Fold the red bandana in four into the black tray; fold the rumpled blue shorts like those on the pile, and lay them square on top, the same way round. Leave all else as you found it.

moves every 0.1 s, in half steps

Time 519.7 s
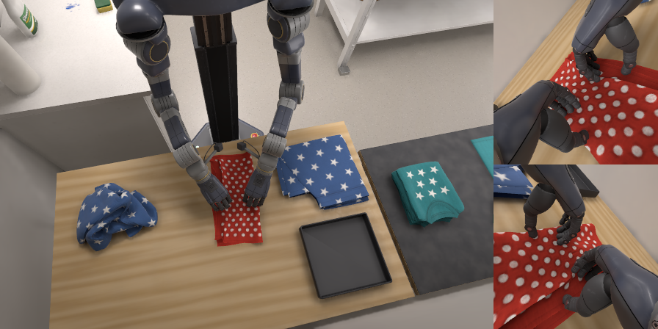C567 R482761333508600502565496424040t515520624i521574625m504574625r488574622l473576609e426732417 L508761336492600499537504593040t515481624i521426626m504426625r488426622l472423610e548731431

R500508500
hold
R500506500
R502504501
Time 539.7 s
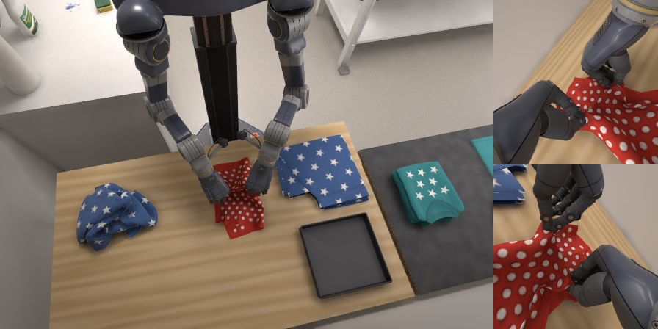C567 R482754333502600499561498420000t515539623i521550625m503546625r488547622l472549610e423732412 L508744337491600500536503593000t519459624i521449626m508450625r487453622l472451609e551729424

R500510504499502502500
L501500503
R499500502
L499500502
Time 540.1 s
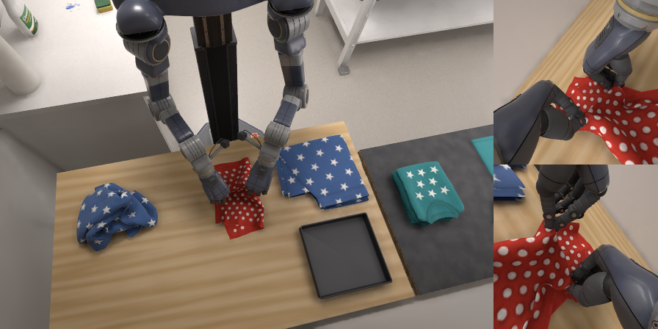C567 R482755333501600499560498420000t515539623i521550625m503546625r488547622l472549610e424732413 L508745337490600500536503593000t519459624i521449626m508450625r487453622l472451609e551729424

L499500502
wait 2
Rt505533483i498481491m502493496r499503501l499503501
Rt502509496i500504500m500510501r498514502l496515503
Rt500479501i500530502m499533503r499530502l498532501
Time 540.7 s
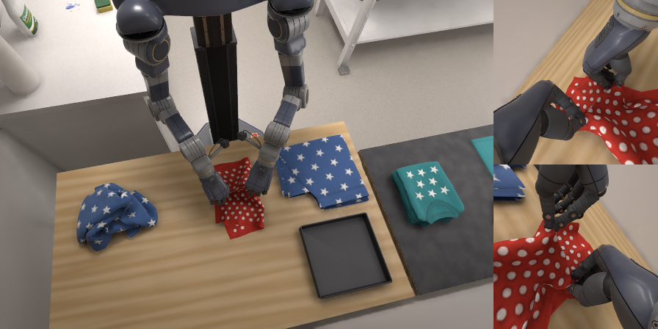C567 R482755333501600499560498420000t515541622i521554626m502552625r486557624l469559612e424732413 L508745337491600500536503593000t520459624i521449626m508450625r487453622l472451609e551729424

Rt500465502i500533501m500535502r498537499l502532499
Rt500464501i499525498m501528499r501524498l503522497
Rt500482500i500513498m503513498r502512498l502511497
Rt500495499m502506499r502503499l501505498
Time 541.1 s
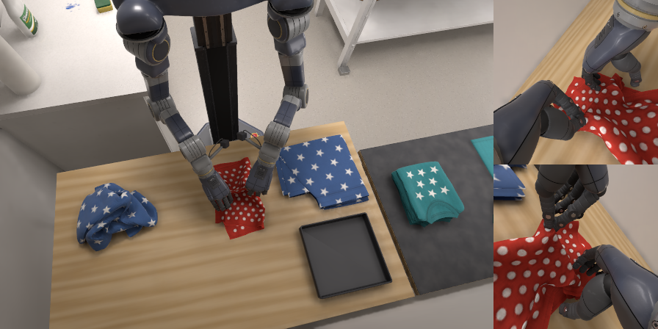C567 R482755333501600499560498420066t515505625i521586626m504587626r487587622l472588609e424732413 L508745337491600500536503593000t520459624i521449626m508450625r487453622l472451609e551729424

Rl501503499
Rt500501500l501500500
R501498503
Rl500501500
R499496502l500501500
hold
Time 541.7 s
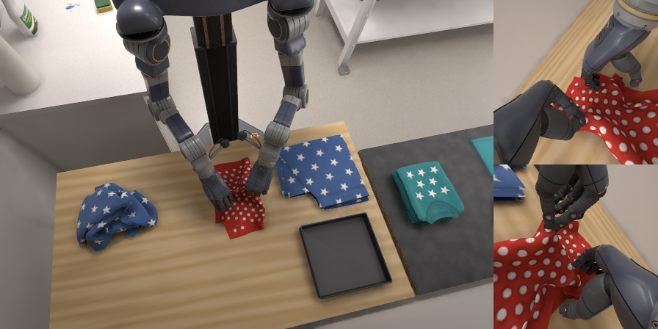C567 R482755333501600499560498420067t515506625i521588626m504588626r487588622l472591609e424732413 L508745337491600500536503593000t520459624i521449626m508450625r487453622l472451609e551729424

hold
hold
R499498502
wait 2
R501498503
hold
R499496502
hold
